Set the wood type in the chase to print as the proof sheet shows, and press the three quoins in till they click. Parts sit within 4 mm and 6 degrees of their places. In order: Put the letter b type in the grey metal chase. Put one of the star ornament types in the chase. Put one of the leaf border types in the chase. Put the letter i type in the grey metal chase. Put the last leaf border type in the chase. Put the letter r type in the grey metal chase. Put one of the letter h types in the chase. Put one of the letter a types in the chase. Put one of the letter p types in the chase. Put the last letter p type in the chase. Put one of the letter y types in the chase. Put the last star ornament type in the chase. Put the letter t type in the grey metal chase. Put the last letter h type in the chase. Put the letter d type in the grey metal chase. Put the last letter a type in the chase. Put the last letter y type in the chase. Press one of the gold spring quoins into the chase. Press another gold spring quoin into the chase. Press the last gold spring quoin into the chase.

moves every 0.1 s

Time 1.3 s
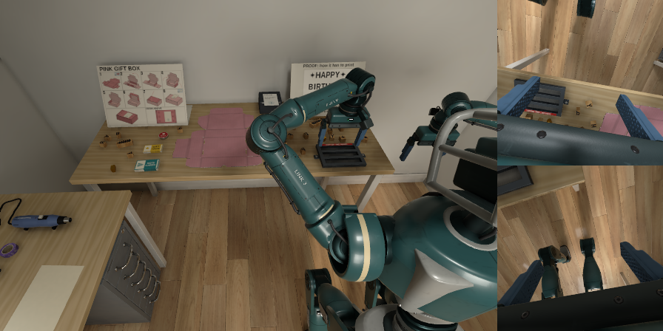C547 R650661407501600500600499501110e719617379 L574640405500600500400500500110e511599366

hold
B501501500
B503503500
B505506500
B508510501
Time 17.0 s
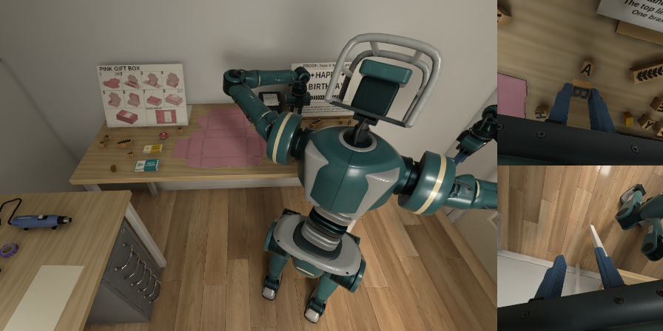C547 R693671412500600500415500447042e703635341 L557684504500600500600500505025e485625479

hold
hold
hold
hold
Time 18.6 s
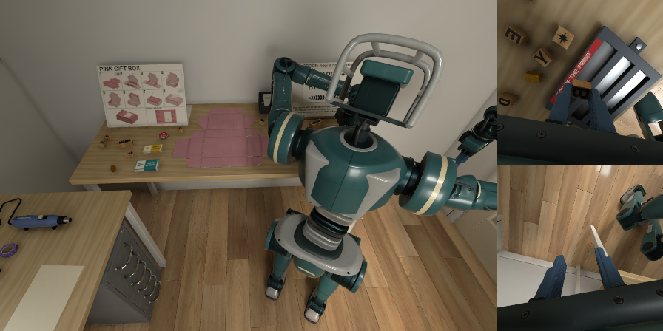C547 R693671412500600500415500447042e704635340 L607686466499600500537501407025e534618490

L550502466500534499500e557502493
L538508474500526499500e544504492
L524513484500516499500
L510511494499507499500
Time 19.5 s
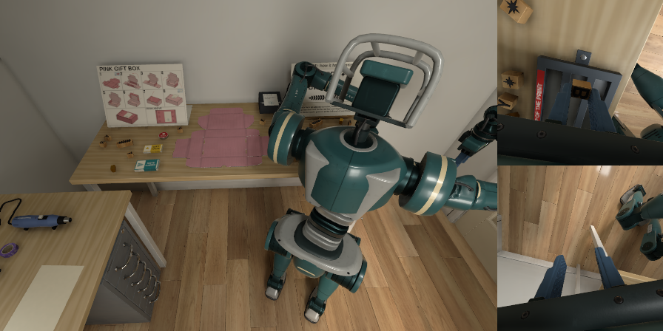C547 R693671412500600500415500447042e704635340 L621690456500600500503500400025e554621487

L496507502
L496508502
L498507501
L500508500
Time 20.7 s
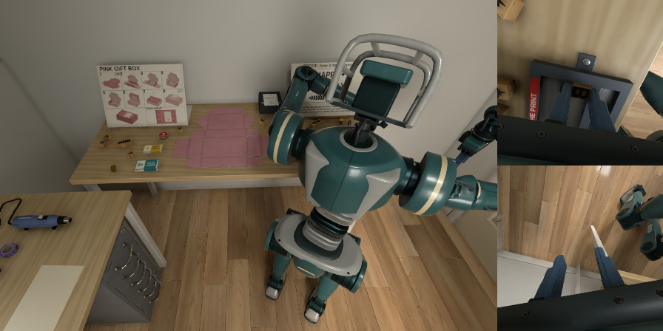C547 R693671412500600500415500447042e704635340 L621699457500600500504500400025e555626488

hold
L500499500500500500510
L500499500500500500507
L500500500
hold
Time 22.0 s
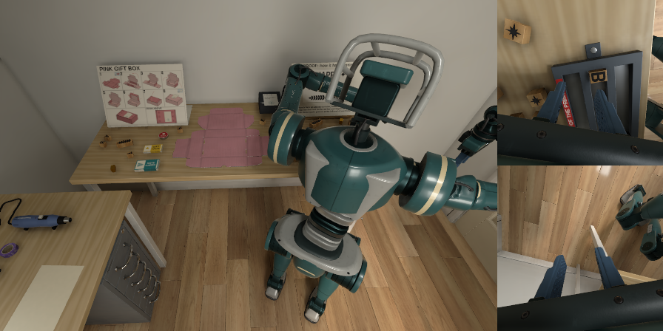C547 R693671412500600500415500447042e704635340 L619691466500600500457500410042e548625490

L492500526500541500500
L492500526500541500500
L493500526500541500500e488504503
L493501525500540500500e490503502
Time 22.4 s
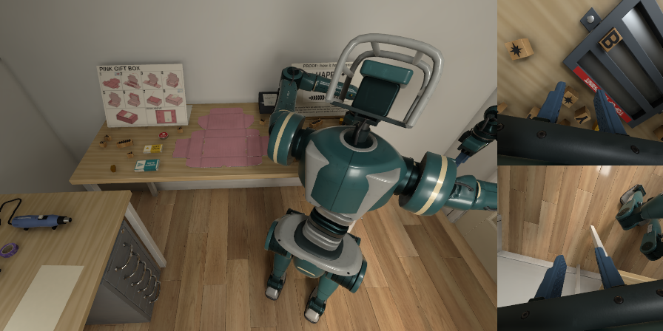C547 R693671412500600500415500447042e704635340 L616691477501600500414500449042e542628492

L493503522500535501500
L494507517500527501500
L497506510501517500500
L499504504501508499500
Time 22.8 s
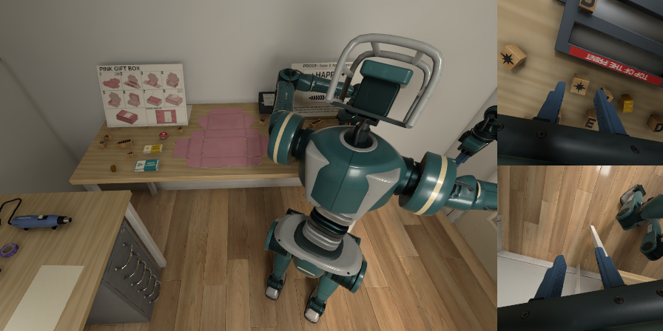C547 R693671412500600500415500447042e704635340 L614693484500600500401500487042e539630492

hold
L500500500
hold
L500498500500495500497
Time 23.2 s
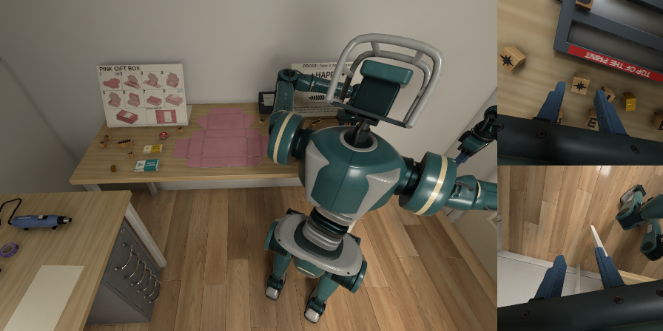C547 R693671412500600500415500447042e704635340 L614694484500600500401501488042e539631492

L500497500500487500500
L500496500500476500500
L500498500500466500500
L500499500500460500500
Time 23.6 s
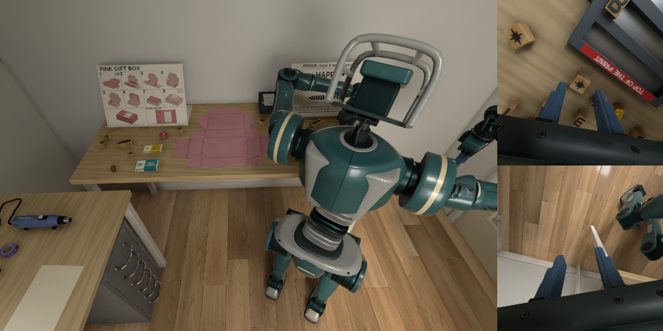C547 R693671412500600500415500447042e704635340 L614693484500600500413500451039e539630492

L501500501500457500500e502494499
L500500501500456500500
L500500500500456500500
L500501500500457500500
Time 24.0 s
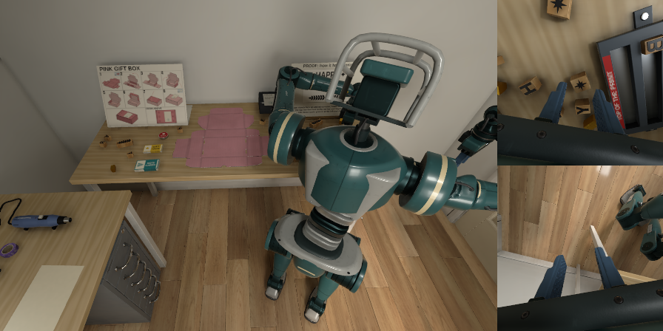C547 R693671412500600500415500447042e704635340 L614693484500600500459500409039e539628492

L500502500500457500500
L500505500500462500500
L500510500500471500500e503498499
L500514500500482500496e502502500
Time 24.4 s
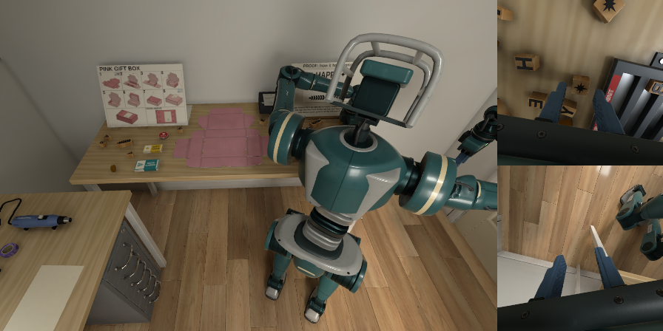C547 R693671412500600500415500447042e704635340 L614696484500600500507500400039e540627492

L500516500500492500500e502506501
L500513500
L500507500
hold
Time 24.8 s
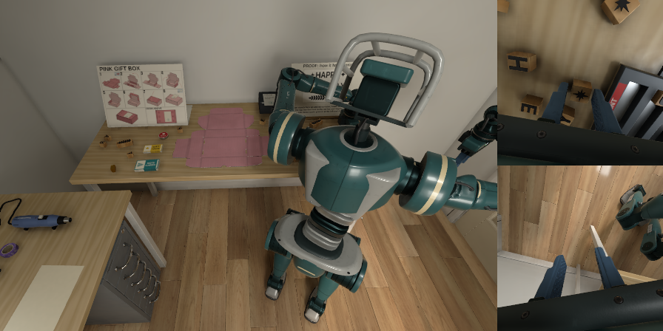C547 R693671412500600500415500447042e704635340 L614700484500600500511500401035e541629492

hold
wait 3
L500500500500500500484
L500501500
hold
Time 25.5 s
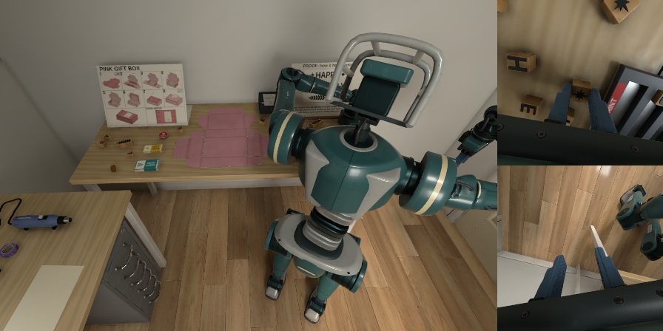C547 R693671412500600500415500447042e704635340 L614700484500600500510500401026e541629492

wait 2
L500501500500500500493
L500501500500500500504
L500499500
L500490500
L501480499
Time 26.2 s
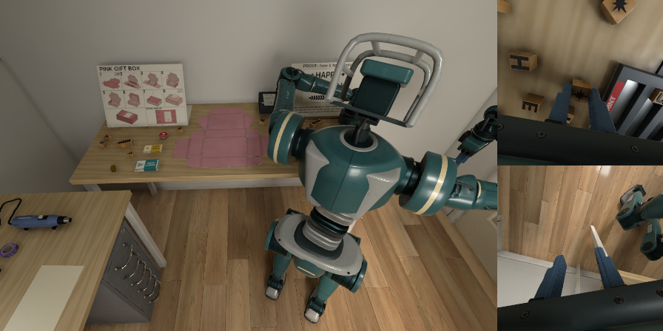C547 R693671412500600500415500447042e704635340 L614697484500600500510500401025e540629492

L503473493500501500500
L506473484500502500500
L511483470500503500500
L514494461500504500500
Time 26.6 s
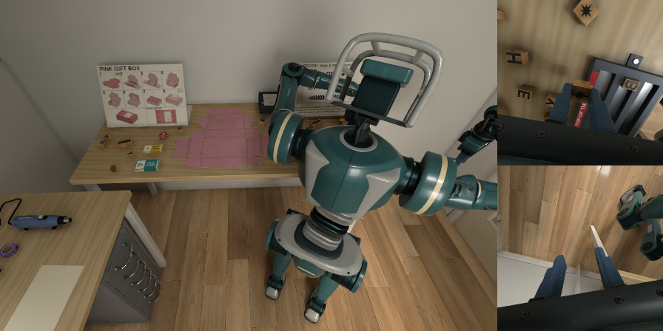C547 R693671412500600500415500447042e704635340 L617689475500600500507500400025e543624491

L512505466500504500500
L508510478
L503508490499501500500
L501503497
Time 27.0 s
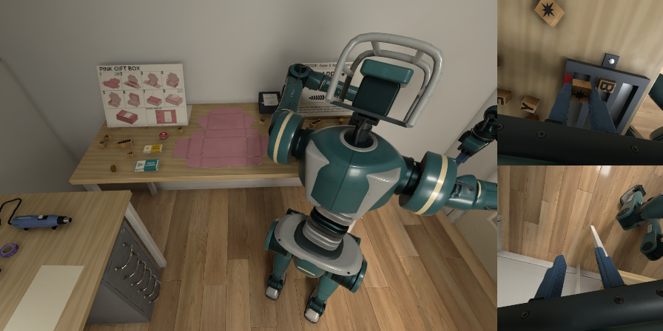C547 R693671412500600500415500447042e704635340 L619692467500600500504500400025e549624489

hold
hold
L500503500
L500507500
L500510500500501500500
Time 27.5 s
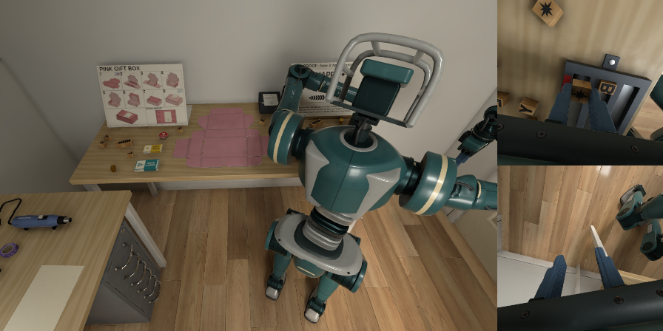C547 R693671412500600500415500447042e704635340 L619693467500600500504500400025e549625489

L500511500
L501512500
L501511500
L502508500
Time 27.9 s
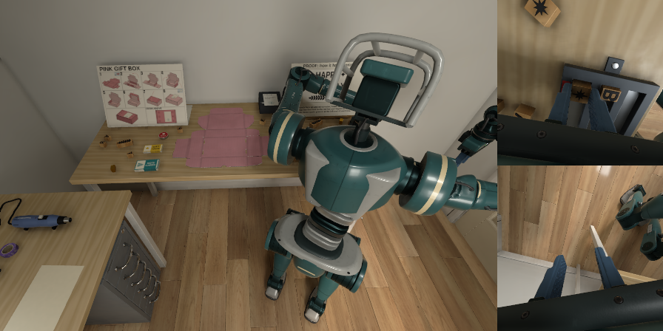C547 R693671412500600500415500447042e704635340 L620698467500600500503500400025e550627490

L503504500
L502502500
hold
hold
L500500500500500500510
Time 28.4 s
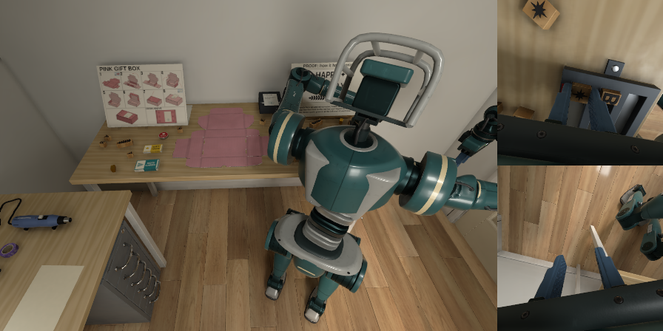C547 R693671412500600500415500447042e704635340 L620699467500600500503500400025e550628490

L500500500500500500507
hold
hold
L500497500
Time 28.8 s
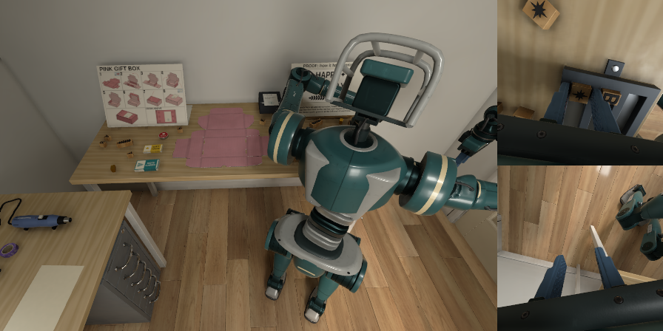C547 R693671412500600500415500447042e704635340 L620699467500600500503500400032e550628490

L500490500
L497484505500499500500
L491480513500496500500
L483483525500492500510e476488502
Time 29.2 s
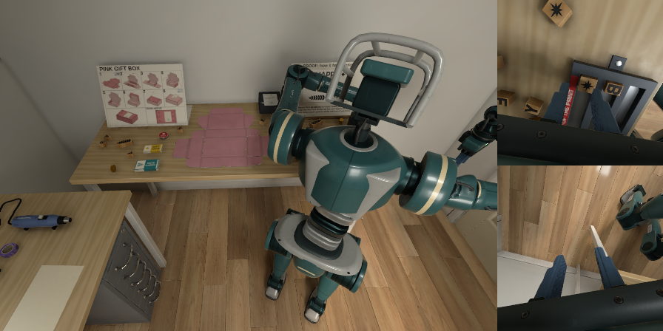C547 R693671412500600500415500447042e704635340 L618692471500600500507500400032e547625490

L473491537500487500500
L467498546500485500500
L464500548500484500500
L464501548500484501500
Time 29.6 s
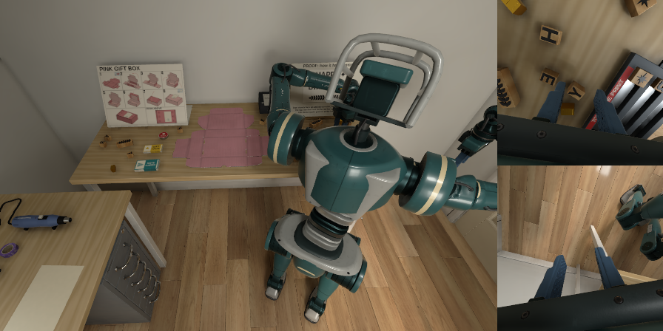C547 R693671412500600500415500447042e704635340 L605690490501600500529499404042e532624492

L465500548500484501500
L466501547500484500500
L466501546501485500500
L471504539501487501500
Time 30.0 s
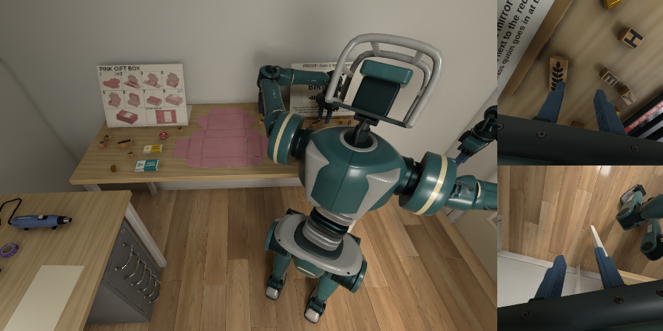C547 R693671412500600500415500447042e704635340 L591691510501600500549500413042e520627492

L480510527501491501500
L489511515500495500500
hold
L500501501
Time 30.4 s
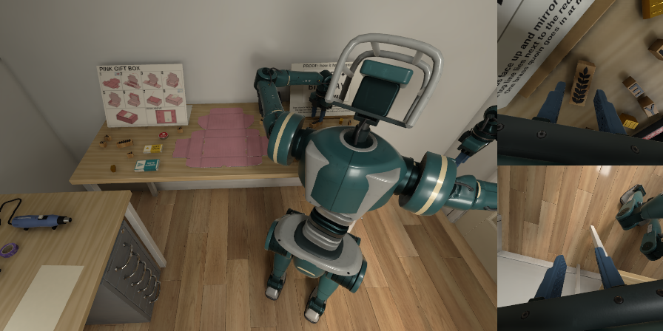C547 R693671412500600500415500447042e704635340 L587694516500600500555499417042e516629492

hold
hold
L500505499500500501497
L500511498500500501493e501500500
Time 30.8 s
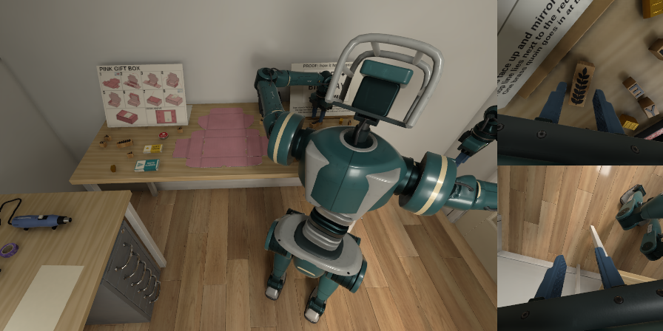C547 R693671412500600500415500447042e704635340 L587695515500600500555500417035e517629492

L501514499
L501513500
L500508500
L499503500
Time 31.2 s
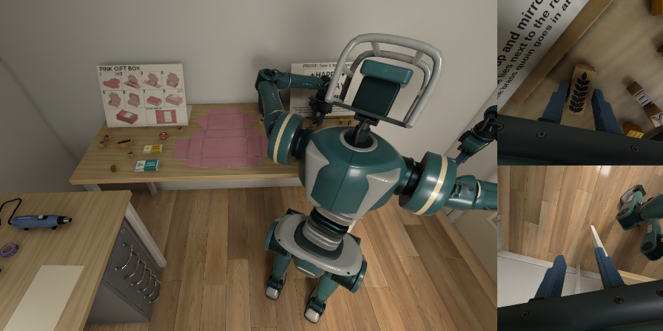C547 R693671412500600500415500447042e704635340 L588700515499600500555500416035e518631492

hold
hold
L500500500500500500484
L500501500
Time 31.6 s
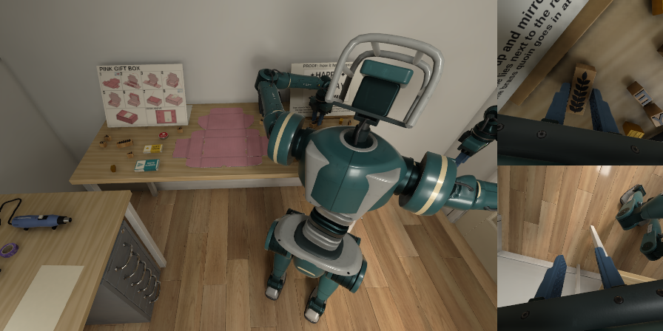C547 R693671412500600500415500447042e704635340 L587700515499600500555500416026e518631492

hold
hold
hold
L500501500500500499493
L500501500500500499504
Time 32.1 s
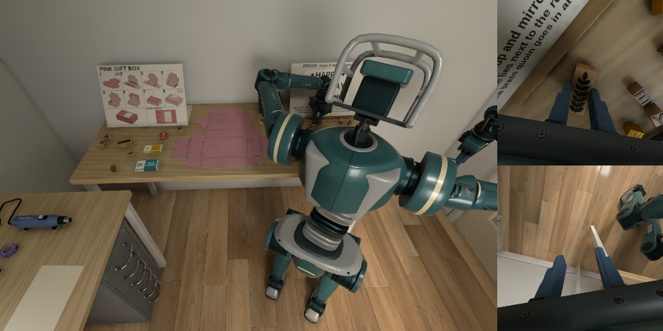C547 R693671412500600500415500447042e704635340 L587700515500600500555500417025e517631492

L501499500500500500500
L501488500
L501475499
L504468490500502500500
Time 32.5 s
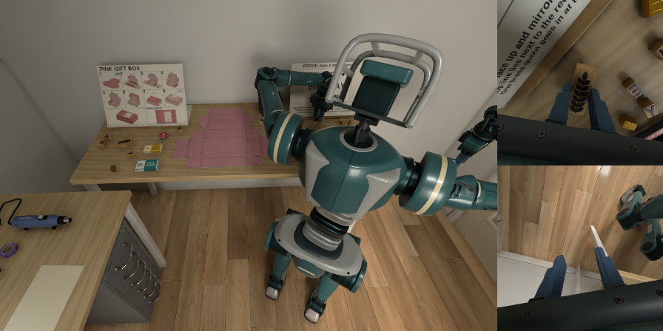C547 R693671412500600500415500447042e704635340 L588693515500600500555500416025e517629492

L510470478500505500500
L517481462500509500500
L522493449500512500500
L524500442500513500500e518490500
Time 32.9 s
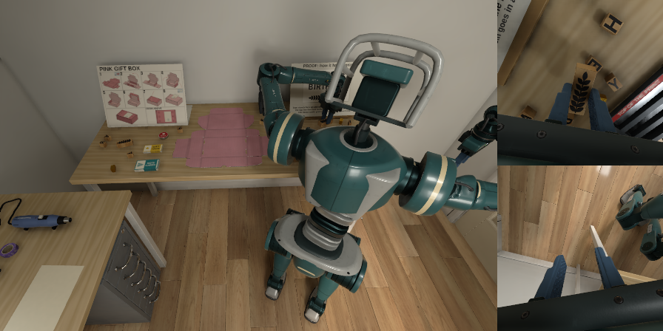C547 R693671412500600500415500447042e704635340 L595687497500600501542501409025e519624491

L525500441499513500500e523492501
L525499441499513500500e527494501
L525500442499514500500e532495500
L525500442500514500500e535493498
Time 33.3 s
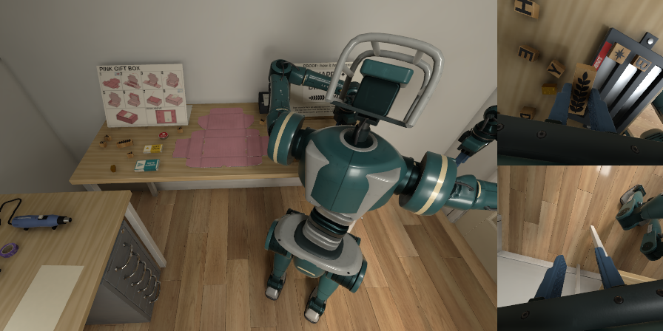C547 R693671412500600500415500447042e704635340 L604687472499600500524501403025e531621491

L525500442500513499500e540493495
L524500444499513499500e541494493
L521503449499512500500
L515510463499508500500
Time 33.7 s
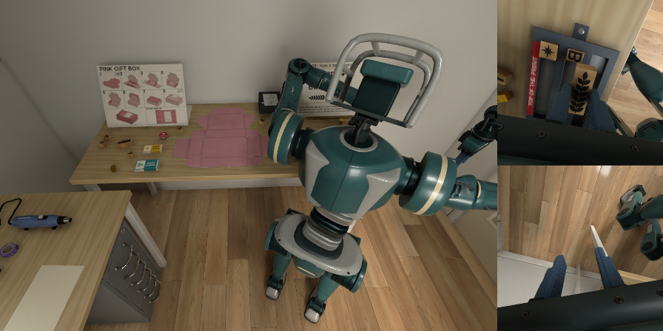C547 R693671412500600500415500447042e704635340 L613688449499600501506501400025e548618488

L509517479500504499500
L503513492500502499500
hold
L500500500
hold
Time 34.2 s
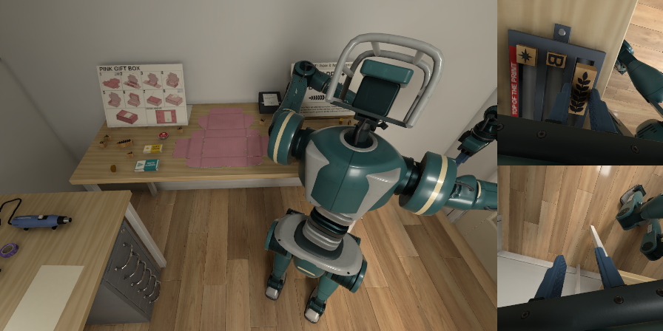C547 R693671412500600500415500447042e704635340 L614692446500600500504500400025e553620487

hold
L500502501
L500505502
L500509502
L500511501
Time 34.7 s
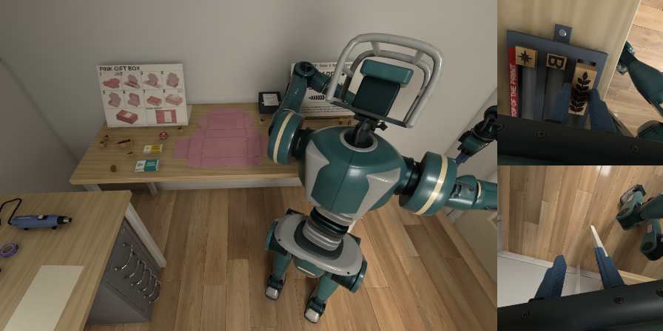C547 R693671412500600500415500447042e704635340 L614694446500600500504500400025e553621487

L500511500
L501510500
L503508500500500500500
L503505500
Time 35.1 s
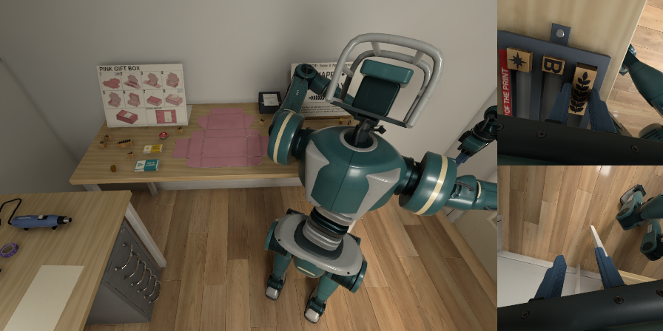C547 R693671412500600500415500447042e704635340 L615698446500600500504500400025e555624487

hold
hold
L500500500500500500510
L500500500500500500507
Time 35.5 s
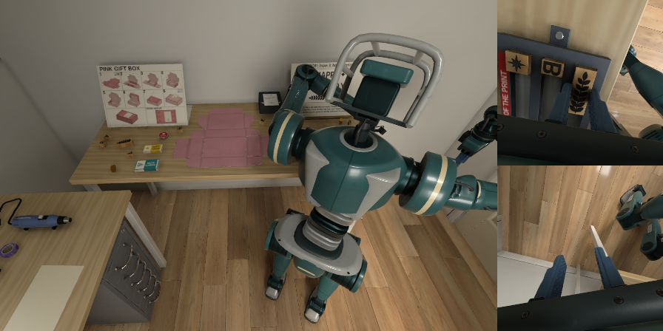C547 R693671412500600500415500447042e704635340 L615698446500600500504500400025e555624487

hold
hold
L500499500
L500494500
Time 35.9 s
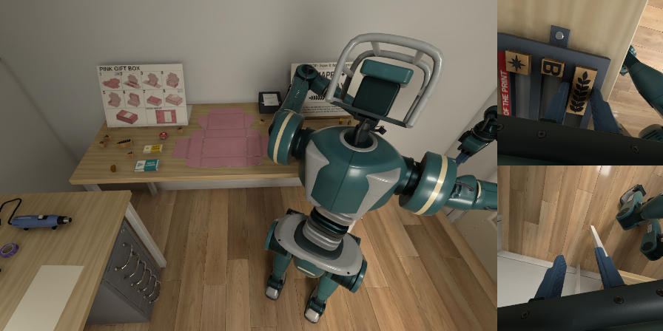C547 R693671412500600500415500447042e704635340 L615698446500600500504500400032e555624487

L501487502
L502481509
L504479520500502500510
L507486537500503500500
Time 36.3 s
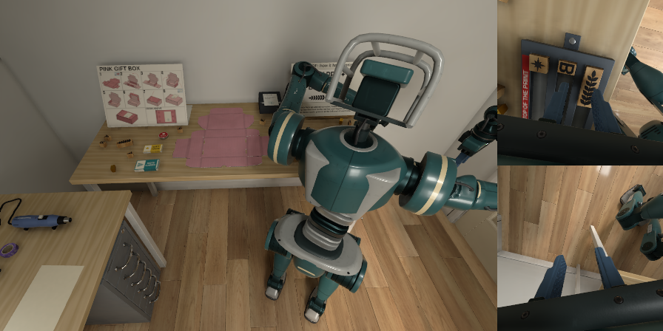C547 R693671412500600500415500447042e704635340 L617690452500600500502500400038e553621487

L510494552500504500500
L510500559500504501500
L510501559500504500500
L510501559500505500500
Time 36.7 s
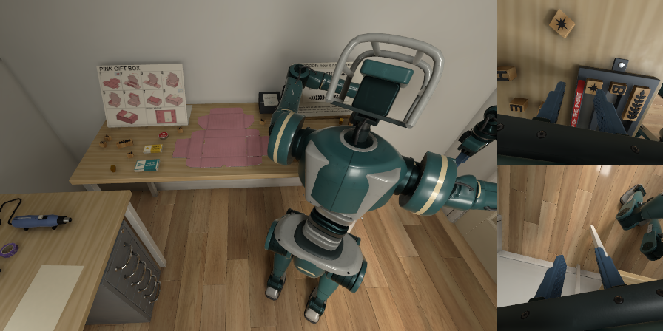C547 R693671412500600500415500447042e704635340 L622690476500600500496500400042e549625489

L510501559501505500500
L511501559501505500500
L511501559501504500500
L511501557500504500500
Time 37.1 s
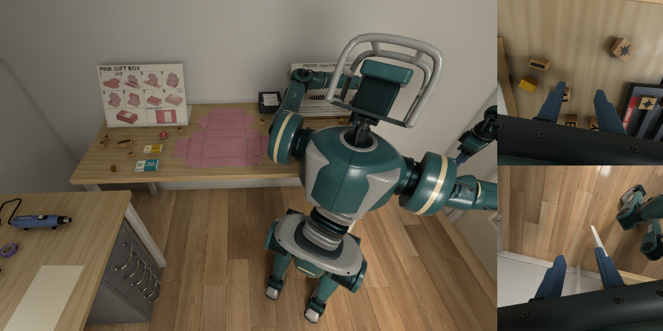C547 R693671412500600500415500447042e704635340 L626690498500600500490500400042e552629489

L511502553501504500500
L508507539501503500500
L505512524501502500500
L502510511
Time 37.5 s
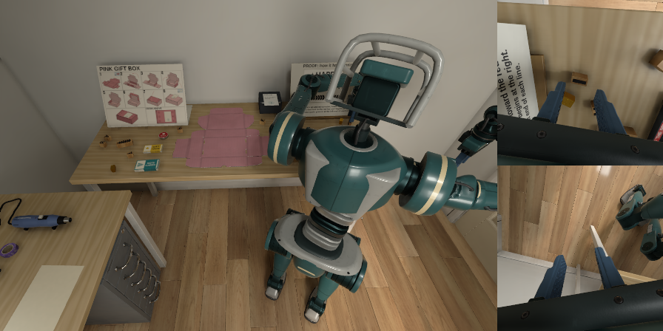C547 R693671412500600500415500447042e704635340 L630693515499600499485499401042e561634487

hold
L501501500
hold
L501501500500500500497
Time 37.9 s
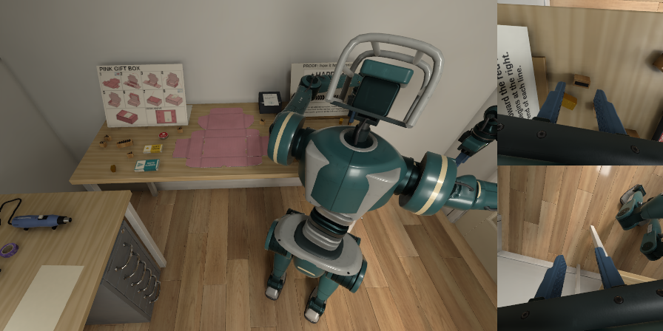C547 R693671412500600500415500447042e704635340 L630694516500600500485500401042e561635486

L500506500
L500511499500500499493
L500514499
L500513500
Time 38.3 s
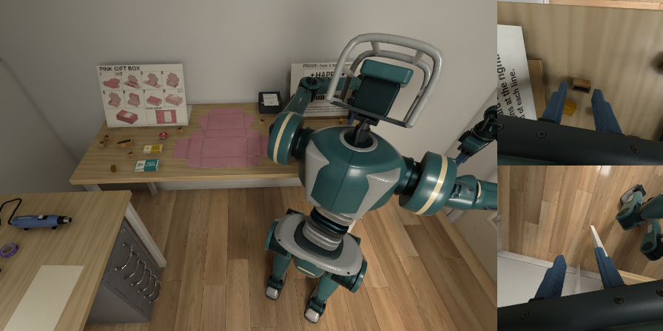C547 R693671412500600500415500447042e704635340 L630698516500600500485500401035e561637487

L500509500
hold
hold
hold
L500500500500500500484
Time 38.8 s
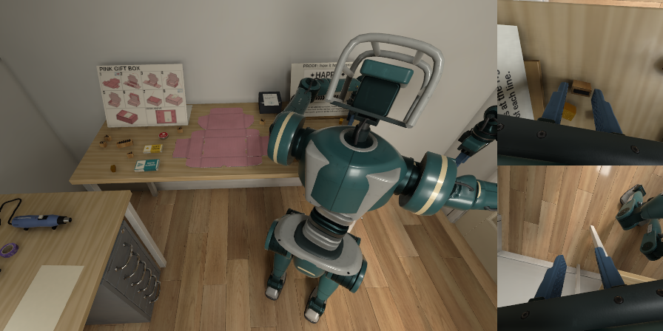C547 R693671412500600500415500447042e704635340 L630700516500600500485500401035e561638487

hold
L500501500
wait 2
L500501500500500500493
L500501500500500500504
L500499500
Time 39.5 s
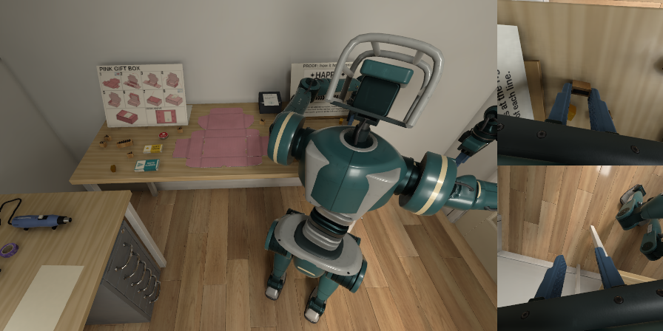C547 R693671412500600500415500447042e704635340 L630700516501600500485500401025e561638487

L500488500
L501476499
L499469490500499500500
L496470477500498500500e486478503
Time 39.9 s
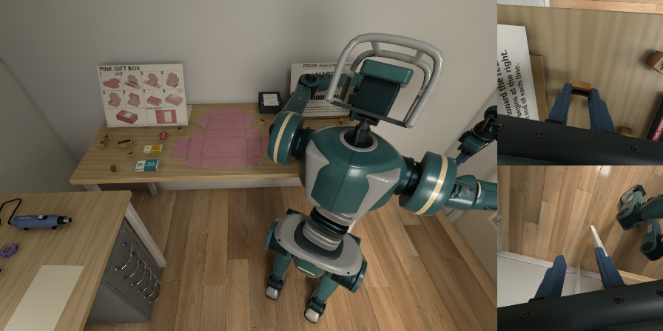C547 R693671412500600500415500447042e704635340 L630690513501600500486500401025e560634487

L492481460500496500500e478479505
L488493447500495500500e475482505
L487500440499495500500
L487500438499495500500
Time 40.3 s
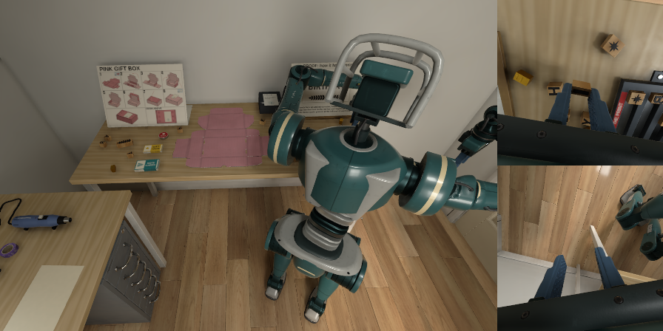C547 R693671412500600500415500447042e704635340 L624687491501600501493501400025e550626489

L487500437499494500500
L487500438499494501500
L488501441499495501500
L489502445499495500500
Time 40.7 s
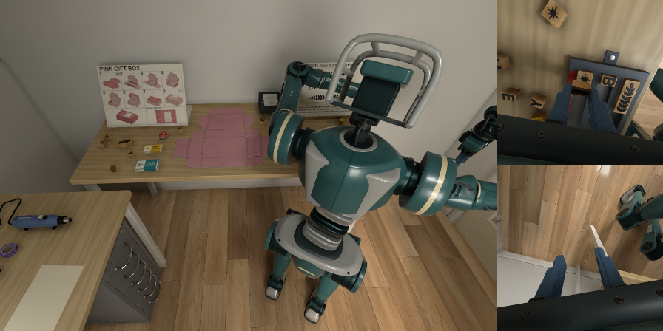C547 R693671412500600500415500447042e704635340 L618687466500600501501501400025e547622489

L492509460
L495516476499498500500
L498513490
hold
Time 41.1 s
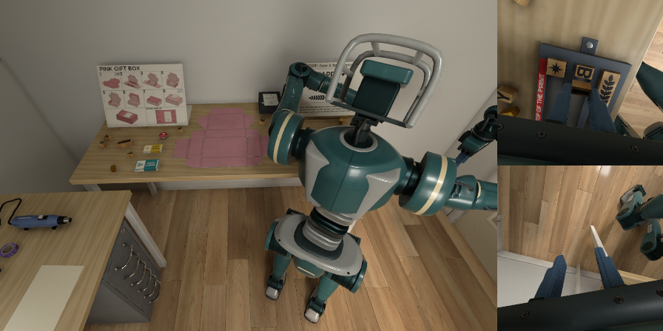C547 R693671412500600500415500447042e704635340 L616692457500600500504500400025e549623489

hold
L500503500
L499506499
L499509499
L500511500
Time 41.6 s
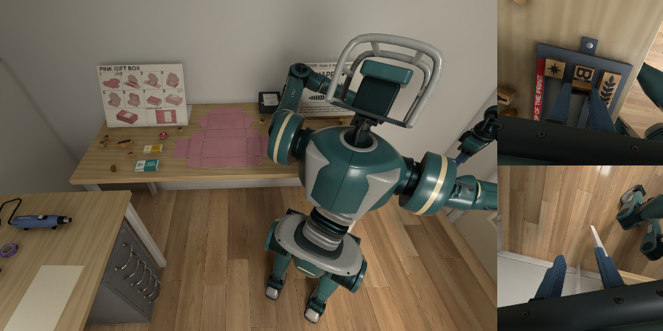C547 R693671412500600500415500447042e704635340 L616694456500600500504500400025e549624489

L500512500e503502500
L501510500
L502507500
L503505500
